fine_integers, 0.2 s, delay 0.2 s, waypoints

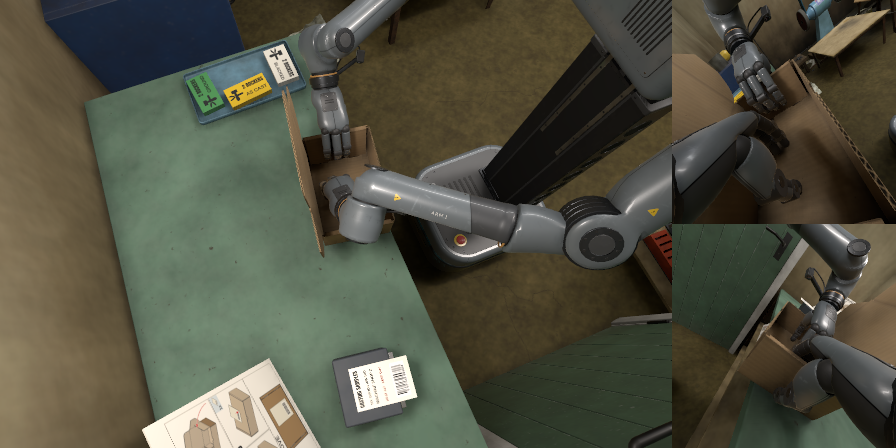R 534 -135 829, 5 19 -98, 19 96 19, 27, tips 17 37 124, 27 81 125, 6 81 125, -16 80 121. L 576 15 819, 0 0 -100, -3 100 0, 50, tips 17 -14 123, 27 -81 125, 6 -80 124, -16 -81 121. Base. Camera 698 296 1657, -10 -28 -96, -93 36 -1
53433,-13452,82873,2969,30860,2969,2729,1687,3693,12376,2660,8052,12514,560,8092,12511,-1558,8041,12140,57562,1502,81874,-438,31397,-12,5021,1694,-1368,12339,2662,-8056,12456,560,-8023,12437,-1559,-8052,12096,0,0,0

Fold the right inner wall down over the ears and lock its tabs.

53655,-13679,82678,3097,30715,3783,601,1979,6232,11157,2555,6289,12196,560,7065,12297,-1559,7563,12048,57429,1692,80344,-489,31465,30,5379,1795,-1397,12392,2647,-8306,12481,560,-8391,12585,-1556,-8184,12099,5,-2,10
